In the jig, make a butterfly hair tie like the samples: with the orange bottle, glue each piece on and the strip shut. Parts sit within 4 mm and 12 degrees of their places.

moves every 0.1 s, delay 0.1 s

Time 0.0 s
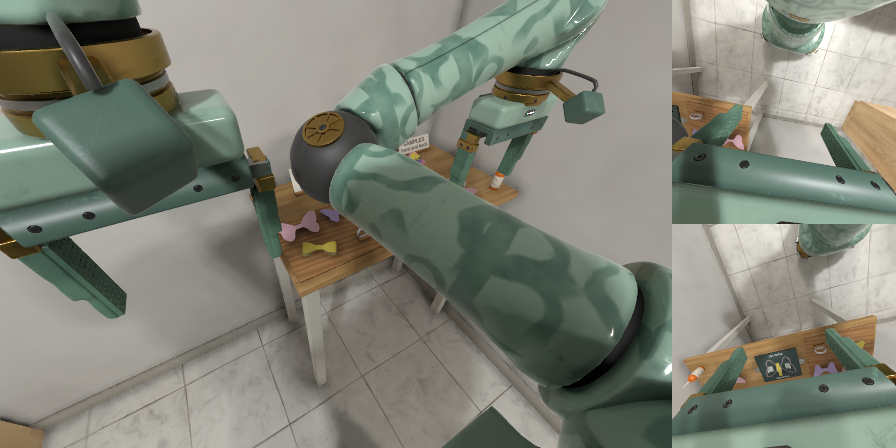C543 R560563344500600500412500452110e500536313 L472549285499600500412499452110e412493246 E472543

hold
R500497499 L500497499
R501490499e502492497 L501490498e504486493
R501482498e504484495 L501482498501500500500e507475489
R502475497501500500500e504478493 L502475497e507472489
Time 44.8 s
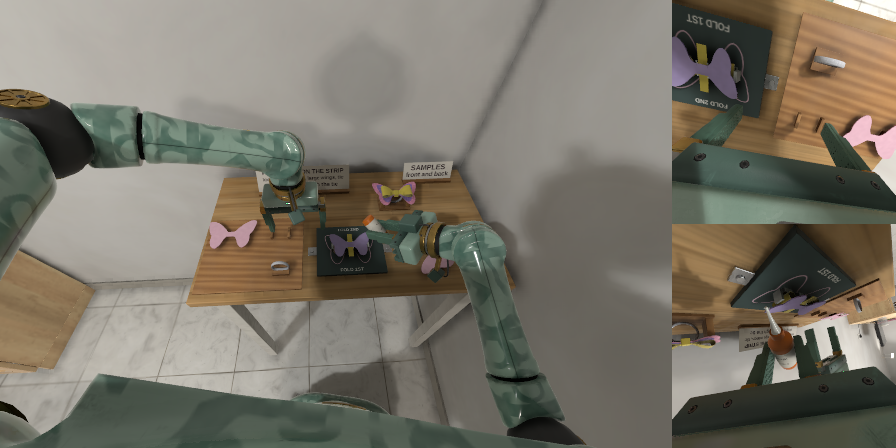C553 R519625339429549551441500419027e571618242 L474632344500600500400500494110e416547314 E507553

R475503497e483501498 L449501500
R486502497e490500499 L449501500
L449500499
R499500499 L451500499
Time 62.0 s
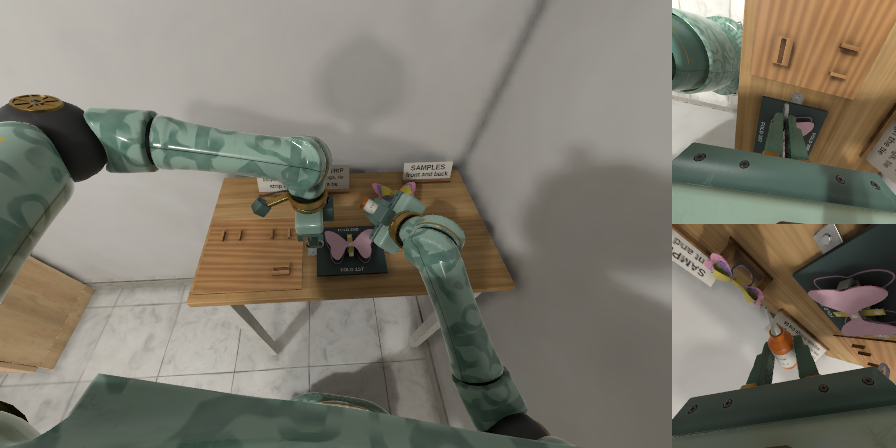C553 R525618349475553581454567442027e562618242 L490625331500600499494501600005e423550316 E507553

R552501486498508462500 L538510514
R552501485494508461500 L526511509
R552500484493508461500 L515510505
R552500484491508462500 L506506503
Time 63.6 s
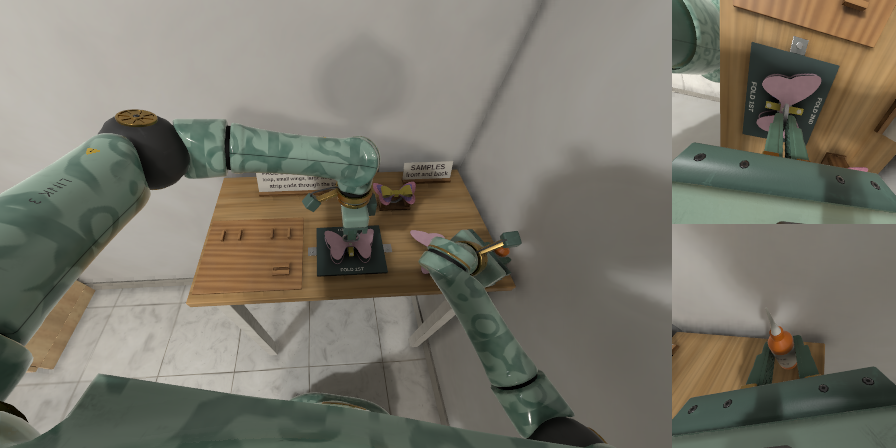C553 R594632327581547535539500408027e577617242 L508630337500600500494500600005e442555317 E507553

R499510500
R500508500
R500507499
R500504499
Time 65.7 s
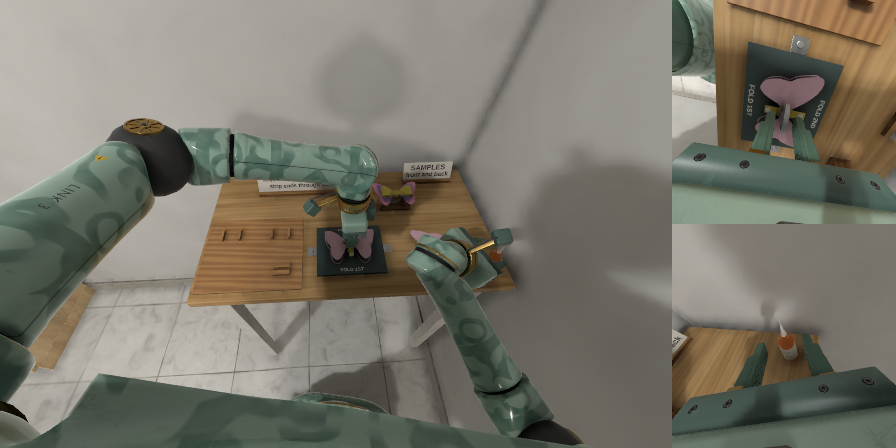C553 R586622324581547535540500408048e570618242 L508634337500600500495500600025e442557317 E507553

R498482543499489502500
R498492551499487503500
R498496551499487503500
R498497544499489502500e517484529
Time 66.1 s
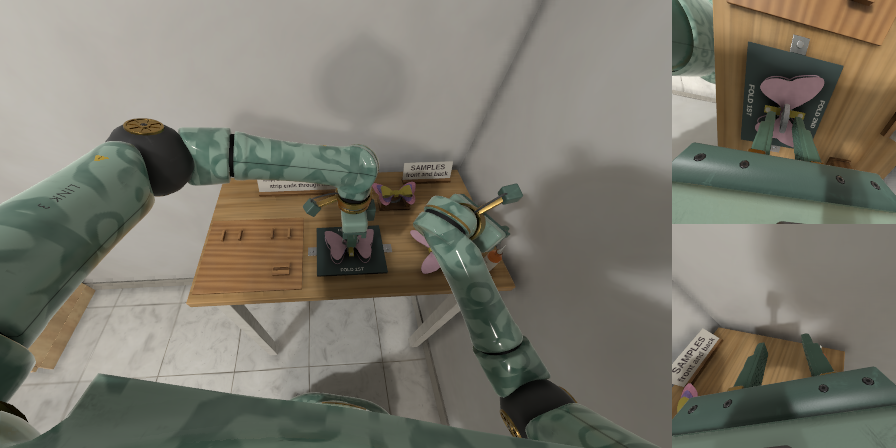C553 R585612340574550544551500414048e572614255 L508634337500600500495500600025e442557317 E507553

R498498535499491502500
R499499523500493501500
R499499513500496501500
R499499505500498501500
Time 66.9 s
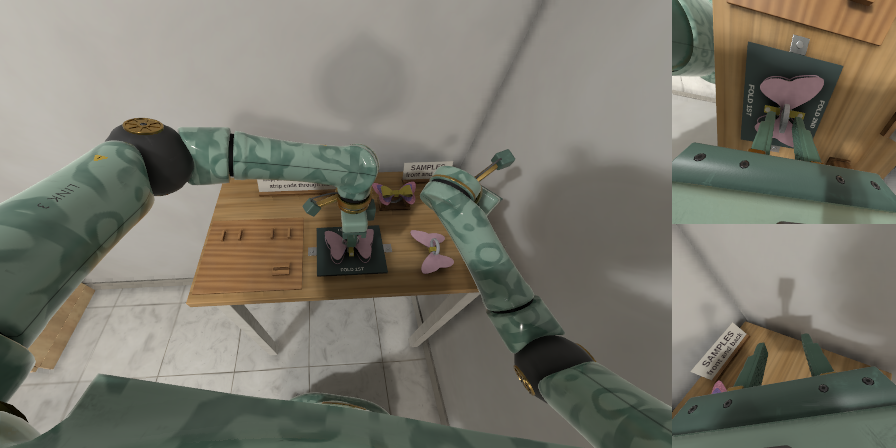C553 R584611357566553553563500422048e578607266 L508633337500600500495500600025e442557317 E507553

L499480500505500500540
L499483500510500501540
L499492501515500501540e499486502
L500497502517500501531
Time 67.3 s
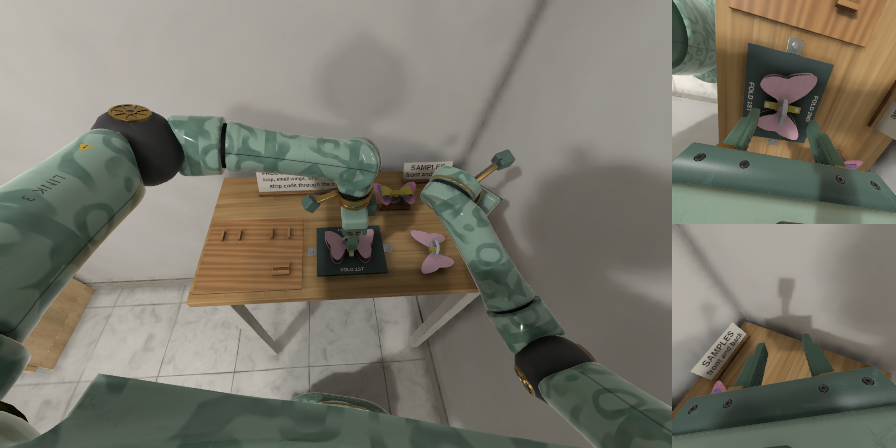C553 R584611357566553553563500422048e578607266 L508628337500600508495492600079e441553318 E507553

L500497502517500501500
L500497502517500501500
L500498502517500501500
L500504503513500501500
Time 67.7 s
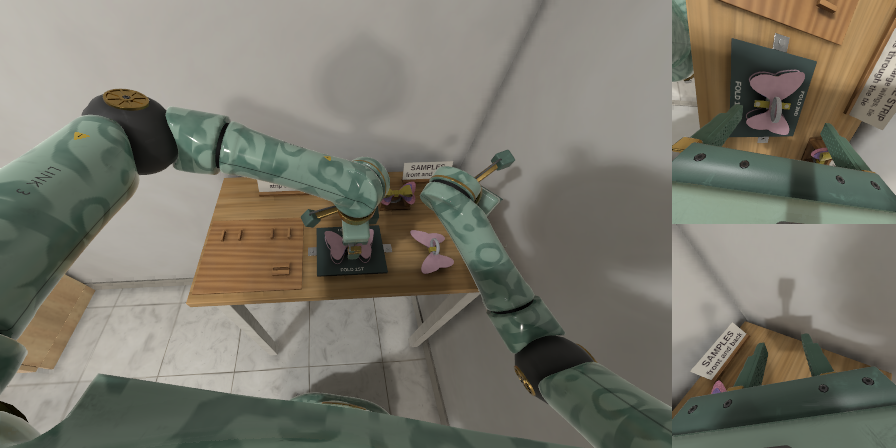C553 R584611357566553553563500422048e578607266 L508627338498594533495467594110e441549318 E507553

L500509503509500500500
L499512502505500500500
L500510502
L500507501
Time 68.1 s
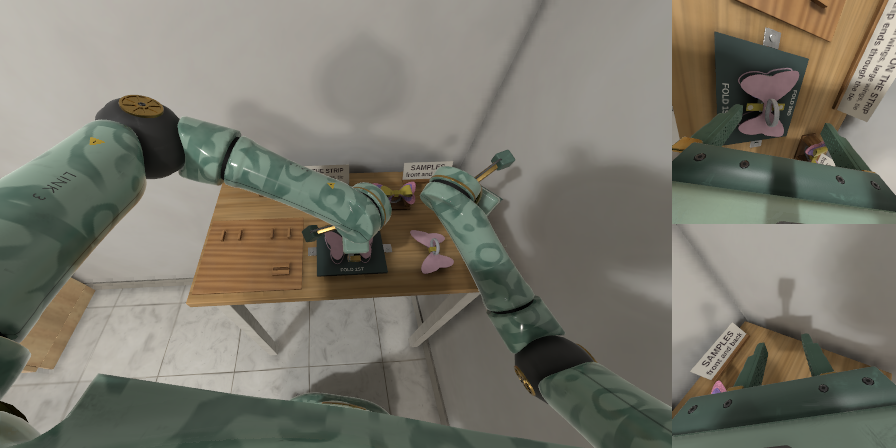C553 R584611357566553553563500422048e578607266 L508630340498588547496453588110e444551318 E507553

hold
hold
hold
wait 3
L500505501500499500500
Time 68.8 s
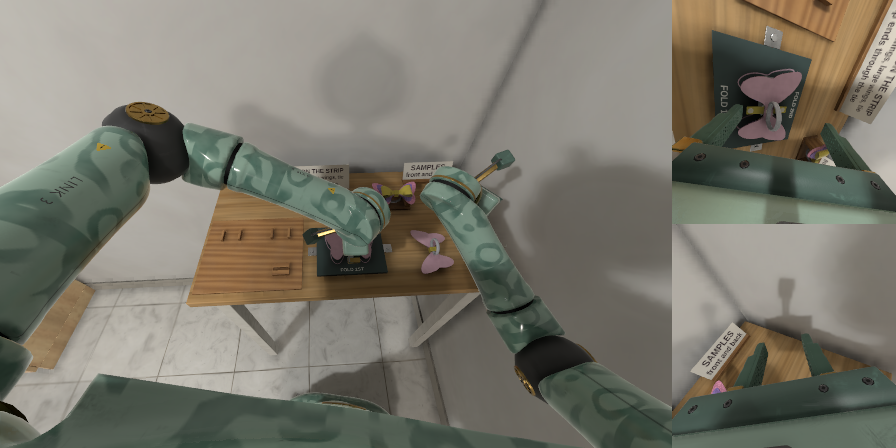C553 R584611357566553553563500422048e578607266 L508632340498588547496453588110e444552318 E507553

L500511502
L500511503
L500507504
L500500504
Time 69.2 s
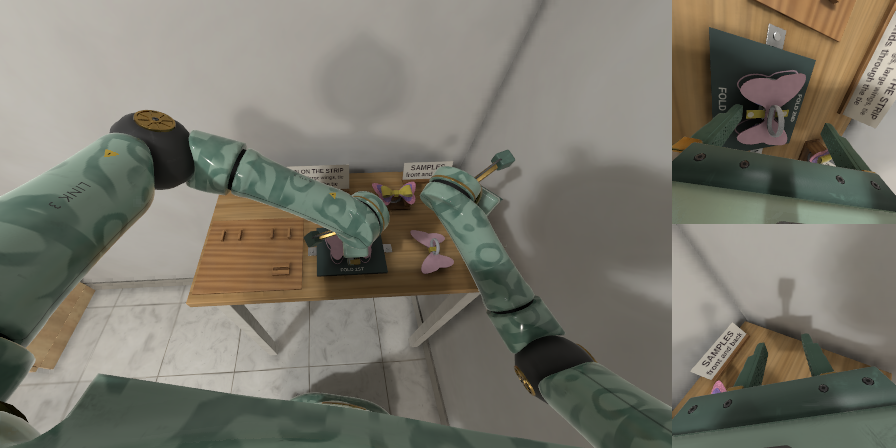C553 R584611357566553553563500422048e578607266 L508635341497588547495453588110e444555317 E507553

L500495503
L500492502
L500492501
L500492502
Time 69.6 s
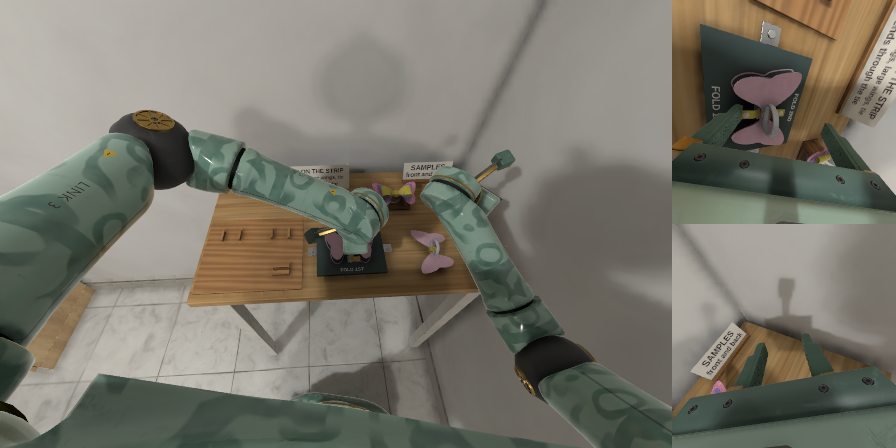C553 R584611357566553553563500422048e578607266 L508634342497588547495453588110e444554317 E507553

L500492503
L499492504
L499493505
L500494506
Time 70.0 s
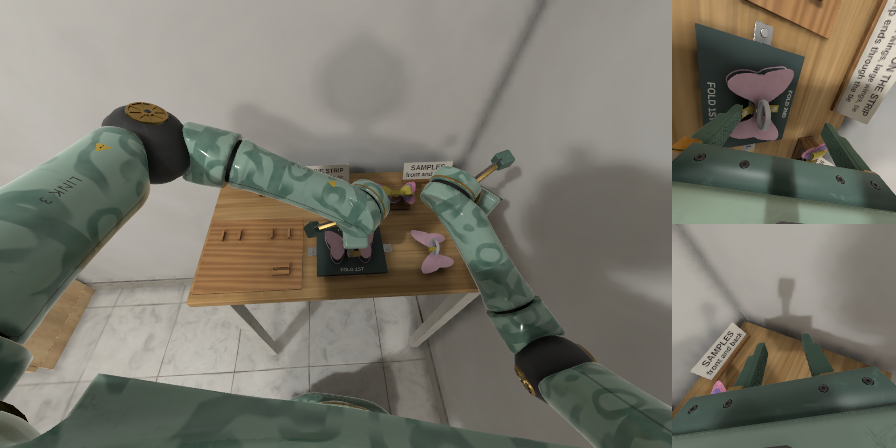C553 R584611357566553553563500422048e578607266 L508631344497588547495453588110e444552318 E507553

L500496507
L500497508
L499498508
L499500508
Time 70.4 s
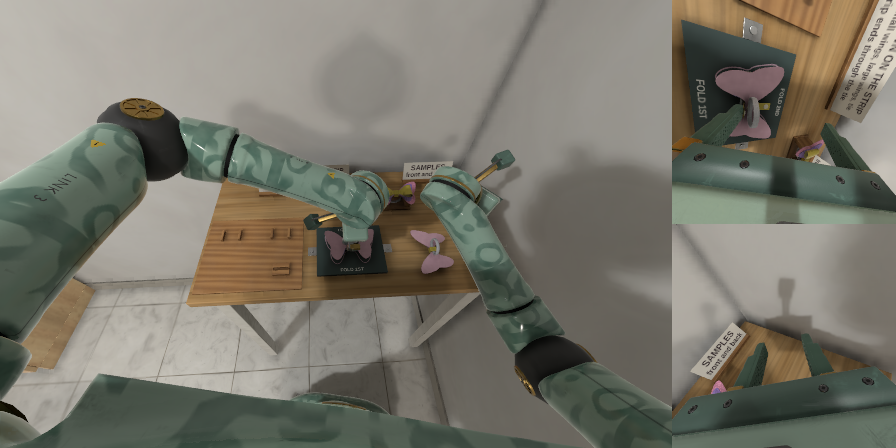C553 R584611357566553553563500422048e578607266 L508629347497588547495453588110e443551318 E507553

L499502507
L500503505
L500503502
L500502501
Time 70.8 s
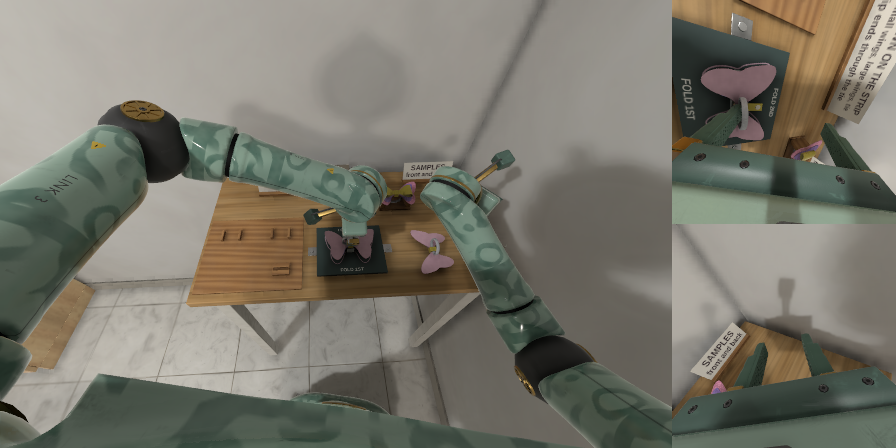C553 R584611357566553553563500422048e578607266 L508630350497588547495453588110e443552318 E507553

L500502500
L500502500
L500502500
hold
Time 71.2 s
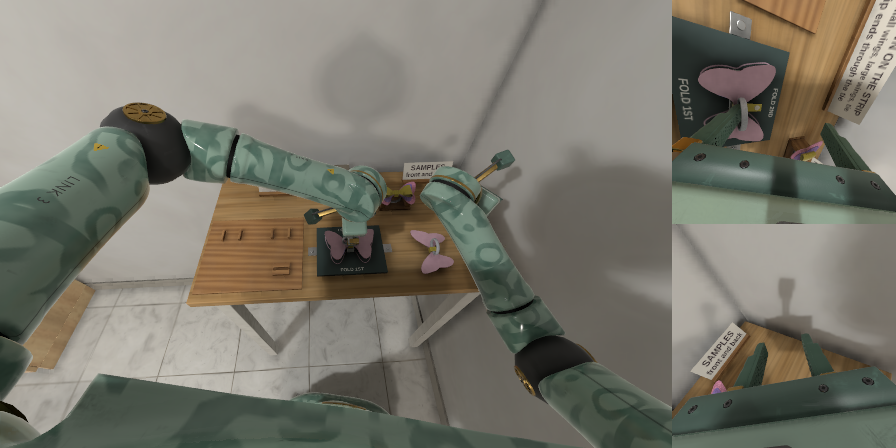C553 R584611357566553553563500422048e578607266 L508630351497589546495453588110e443553318 E507553

hold
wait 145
L500499498
L500495496
L500491494
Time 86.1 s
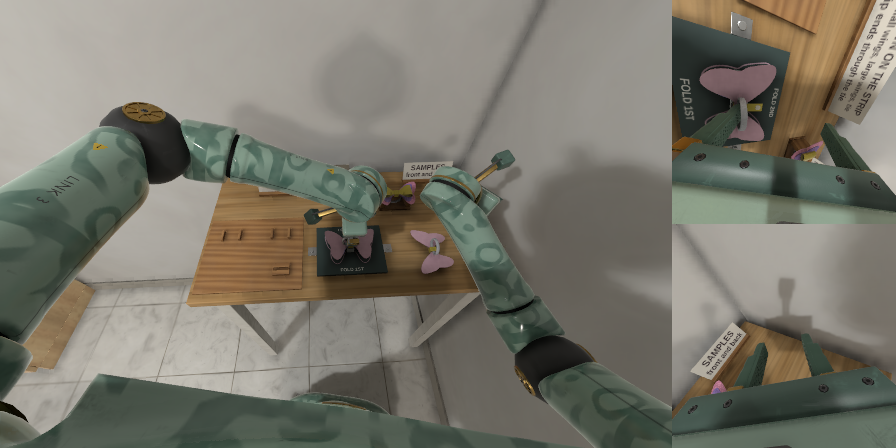C553 R584611357566553553563500422048e578607266 L508630350497589546495454588110e443552318 E507553

L500488491
L500490488496500500500
L501495488492500500500
L501500488487500499500
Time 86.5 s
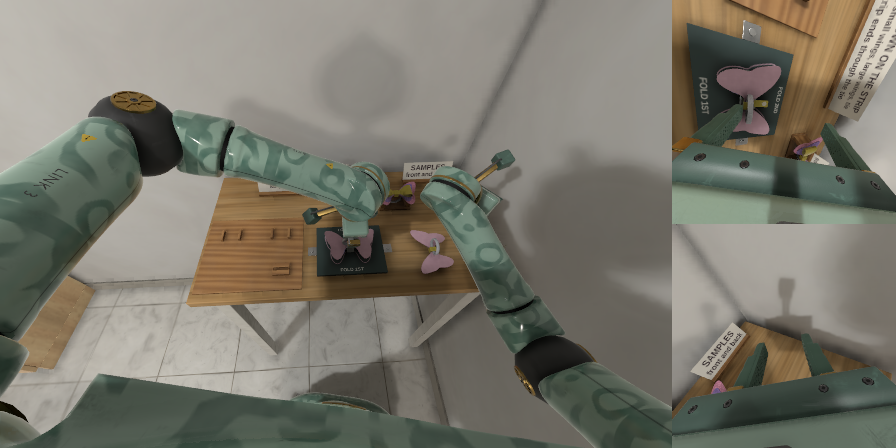C553 R584611357566553553563500422048e578607266 L508626346497590543495457590110e442550318 E507553

L501503488484500499500
L501505488482500499500
L501505488481500499500
L501504489481500499500
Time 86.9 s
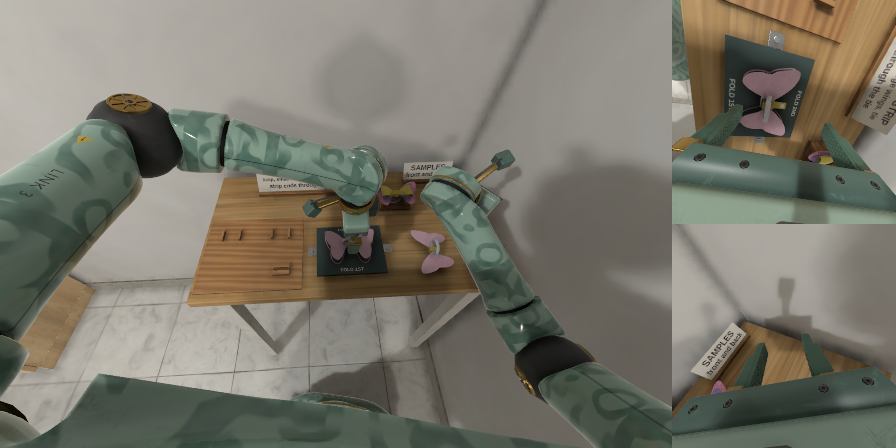C553 R584611357566553553563500422048e578607266 L508628341499598520494480598110e441550318 E507553

L500503490482500499500
L500501492482500499500
L500498494482500499500
L501496496482500499500
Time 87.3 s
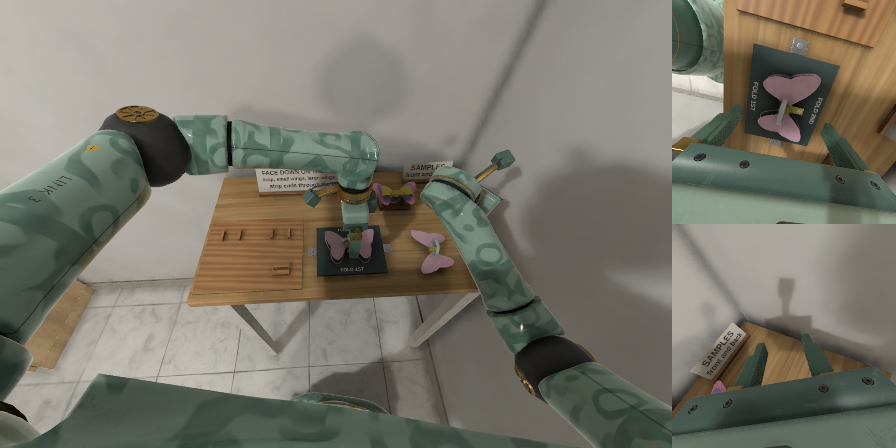C553 R584611357566553553563500422048e578607266 L508629337500600493494507600110e443554317 E507553

L500496497482500499500
L500496497481500499500
L500496497482500499500
L501501496486500499500
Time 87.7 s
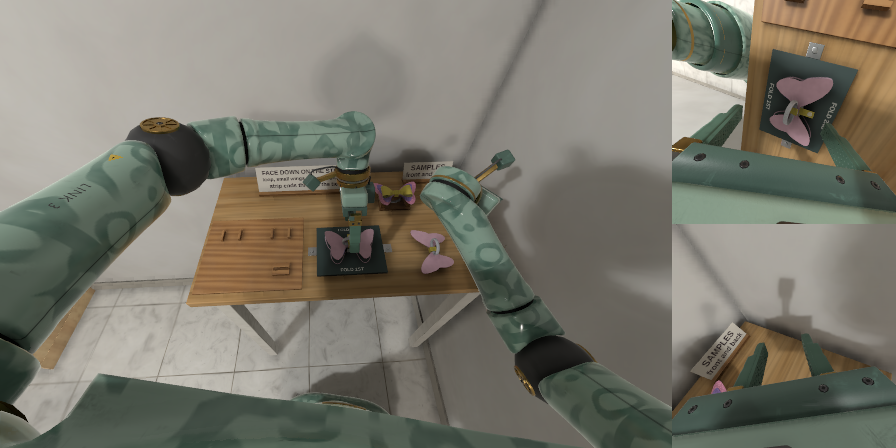C553 R584611357566553553563500422048e578607266 L509627336502594465494535594110e448557317 E507553

L501506497490500499500
L500510497494500499500
L500511497498500500500
L500508498
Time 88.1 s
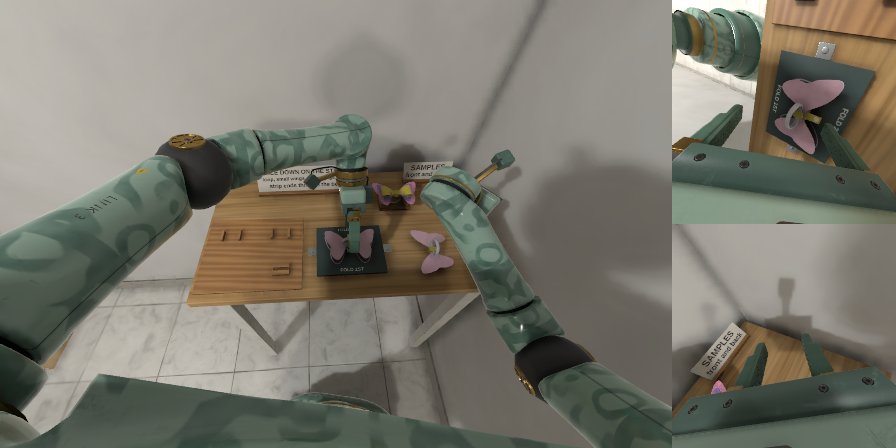C553 R584611357566553553563500422048e578607266 L509630335503588453495548588110e454561315 E507553

hold
hold
hold
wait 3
L499506498
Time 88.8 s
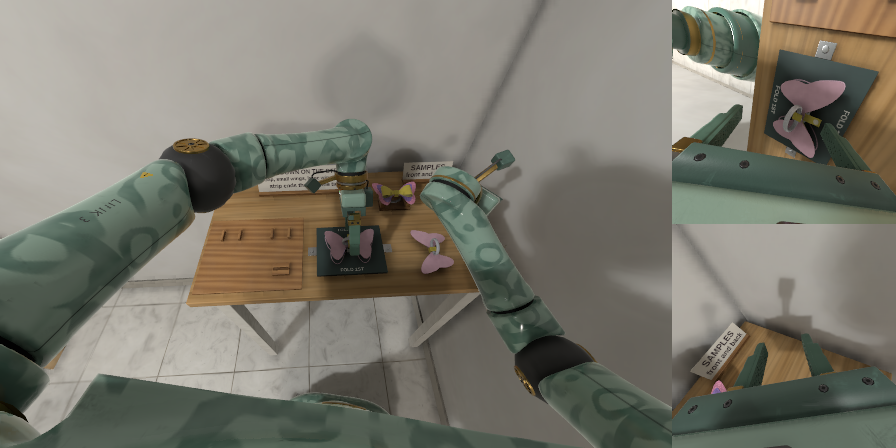C553 R584611357566553553563500422048e578607266 L509631334503588453495547588110e455562314 E507553

L498511497
L499511496
L500507495
L500501495
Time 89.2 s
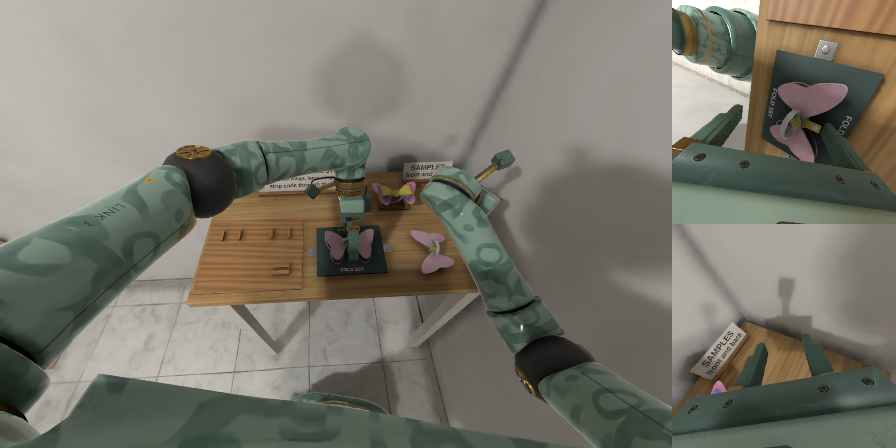C553 R584611357566553553563500422048e578607266 L508635333503588453495547588110e455564314 E507553

L499495496
L500492497
L500491498e497491503
L500491497
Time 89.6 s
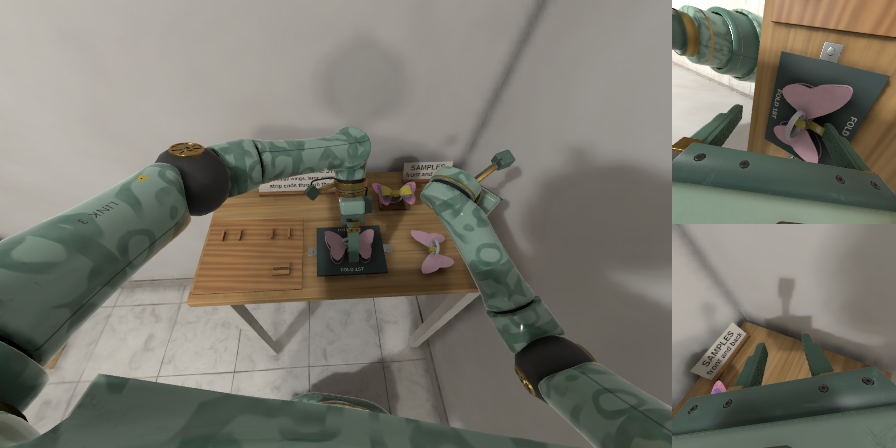C553 R584611357566553553563500422048e578607266 L508634332503588453495547588110e453564314 E507553

L500491496
L500493495
L500493494
L500494493
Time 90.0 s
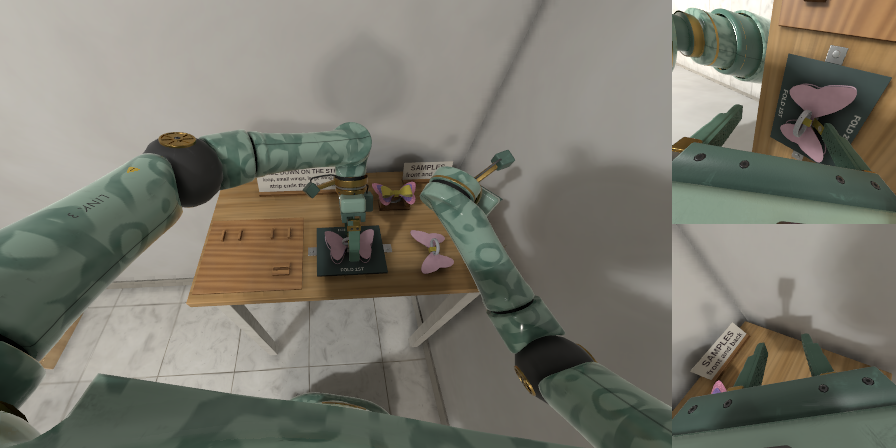C553 R584611357566553553563500422048e578607266 L508631330503588453495547588110e451561315 E507553

L500495492
L500497492
L500498491
L500500491
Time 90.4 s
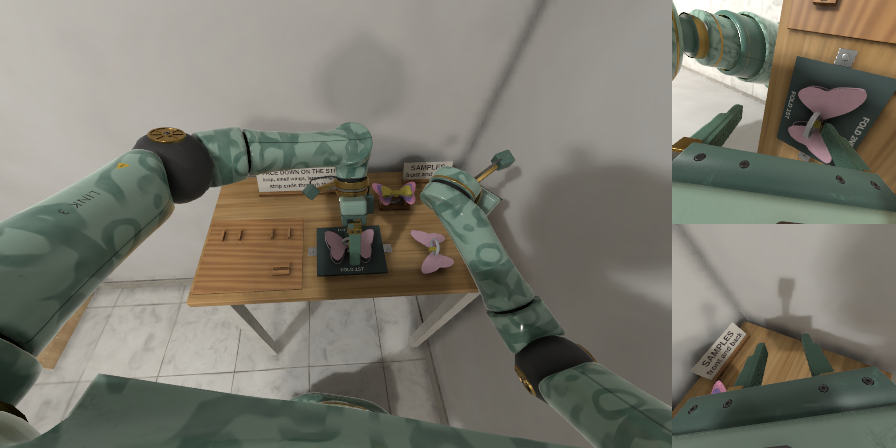C553 R584611357566553553563500422048e578607266 L509629327503588453495547588110e448560316 E507553

L501501492
L501502494
L500503496
L500504498
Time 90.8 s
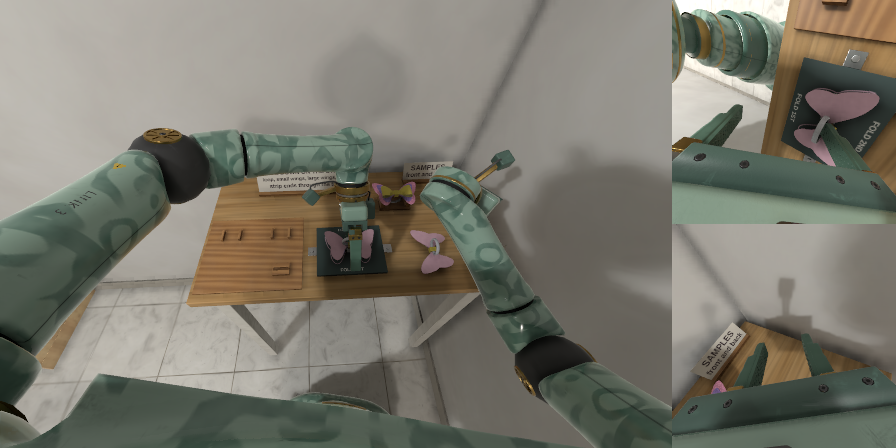C553 R584611357566553553563500422048e578607266 L509630324503588453495547588110e447560316 E507553

L500504498
hold
hold
L500500500
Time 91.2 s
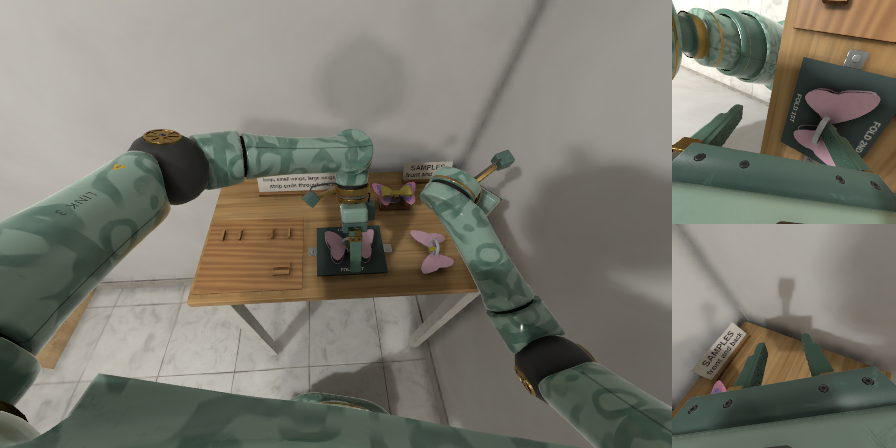C553 R584611357566553553563500422048e578607266 L509630324503589454495546589110e447560316 E507553

L499497502
L499496507
L500497511
L500502511
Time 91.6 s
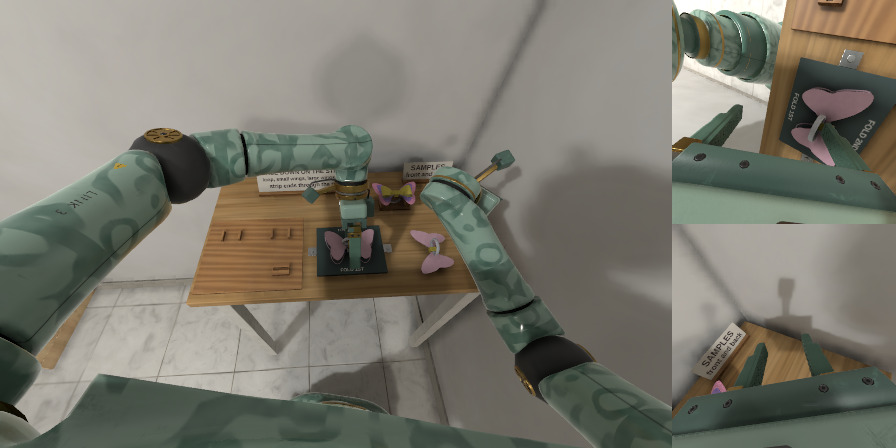C553 R584611357566553553563500422048e578607266 L509629326503588453495547588110e447560316 E507553

L499507510
L499509508
L500508505
L500505502
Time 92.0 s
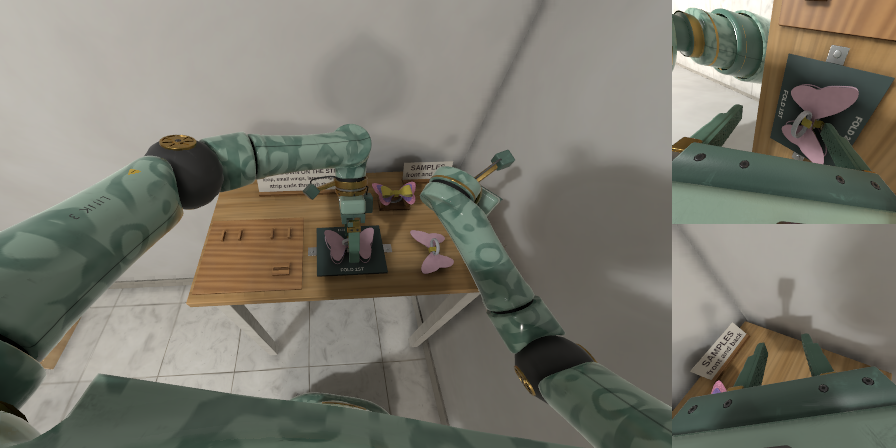C553 R584611357566553553563500422048e578607266 L508632330503588453495547588110e451562315 E507553

hold
hold
hold
hold
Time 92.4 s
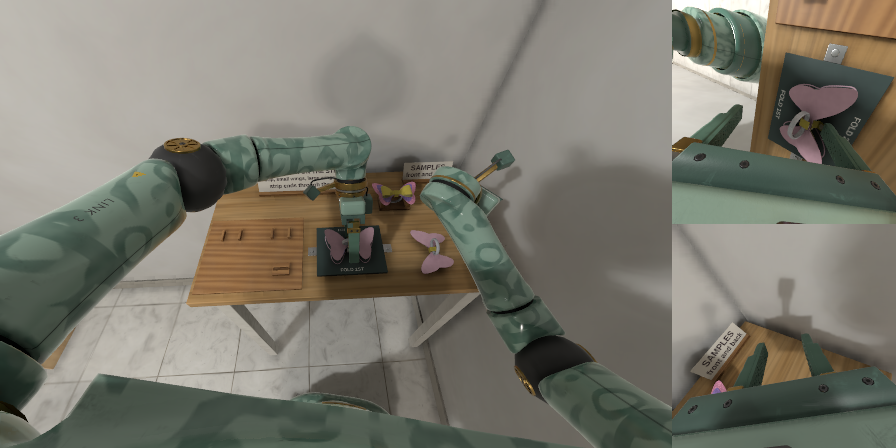C553 R584611357566553553563500422048e578607266 L508633331503588453495547588110e452562315 E507553

hold
hold
L500500500
L500499500
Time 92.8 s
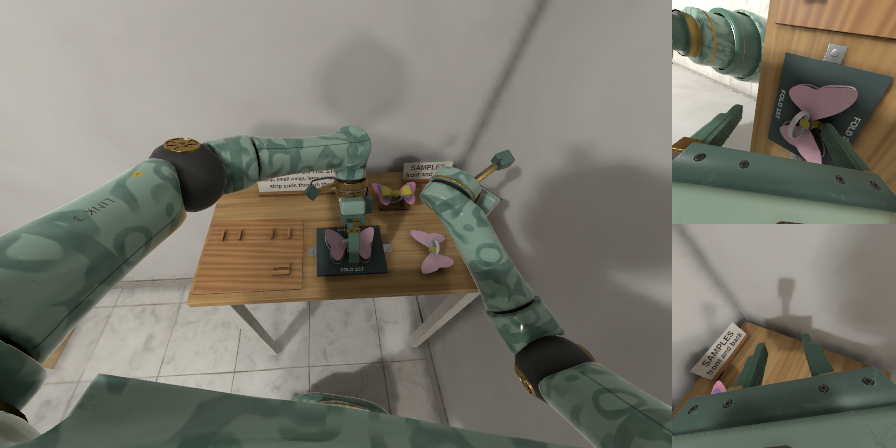C553 R584611357566553553563500422048e578607266 L508633331503588453495547588110e452562315 E507553

L500495500
L500490500
L500489501
L500491503
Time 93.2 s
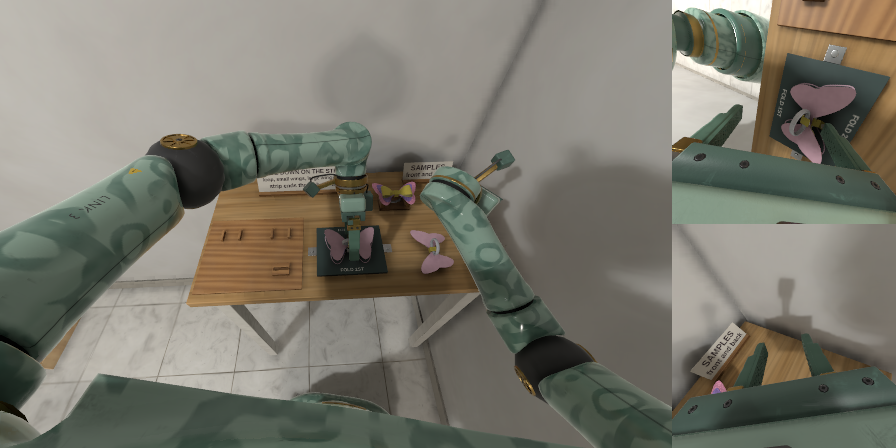C553 R584611357566553553563500422048e578607266 L508630331503588453495547588110e451561315 E507553

L500496507
L500501510
L500506508
L499507504
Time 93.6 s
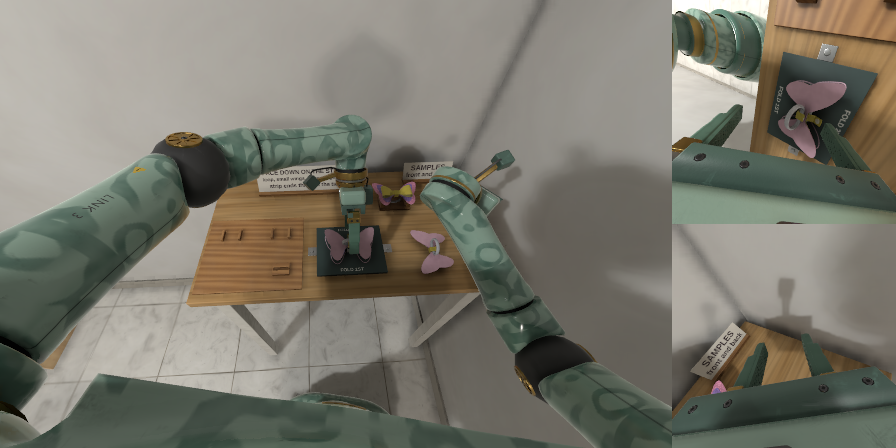C553 R584611357566553553563500422048e578607266 L508630335503588453495547588110e454561315 E507553

L499505501
hold
hold
hold
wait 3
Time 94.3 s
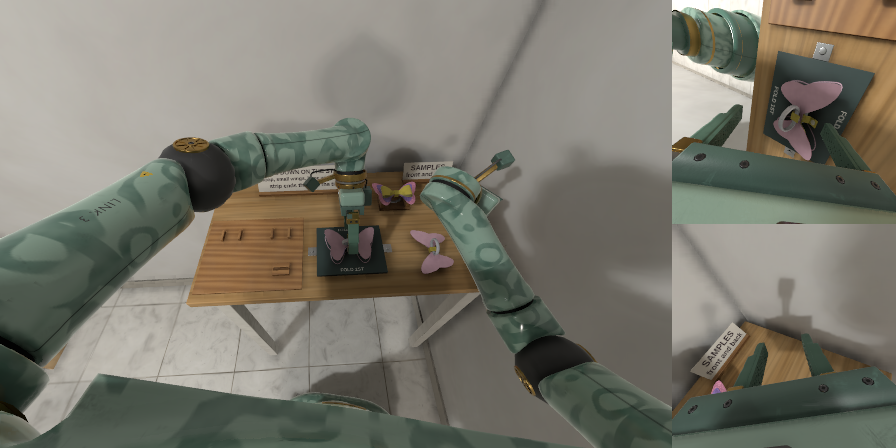C553 R584611357566553553563500422048e578607266 L508631335503588453495547588110e455562314 E507553

hold
L501505497
L501510494
L500510492
L500506491
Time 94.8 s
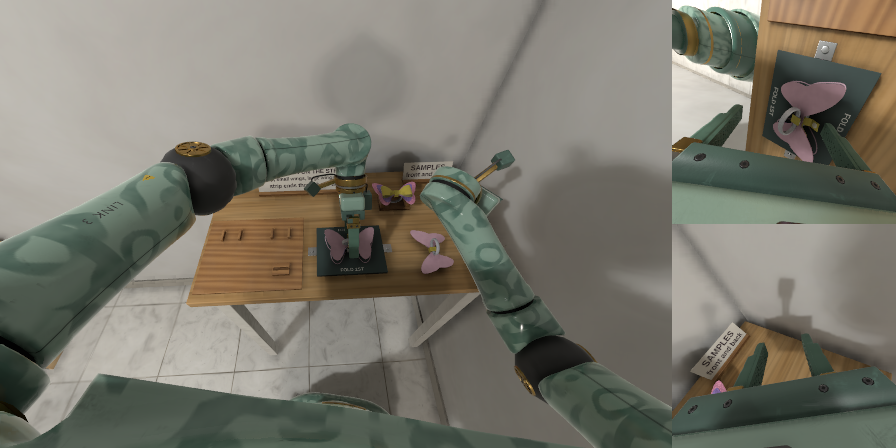C553 R584611357566553553563500422048e578607266 L508634334503588453495547588110e455563314 E507553

L500502491
L500499492
L500497494
L500496495
